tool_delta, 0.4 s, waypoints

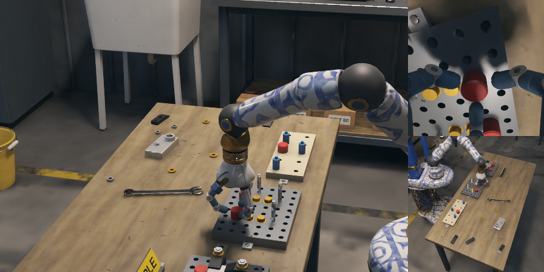R 58 905 1421, 1 100 1, -48 0 88, 39, tips 0 -28 132, 24 14 133, -24 14 132. Base. Camera 944, -1 44 90, 100 2 0

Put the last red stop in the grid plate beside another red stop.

R467526446501500503502t500499500i500500500m499500500
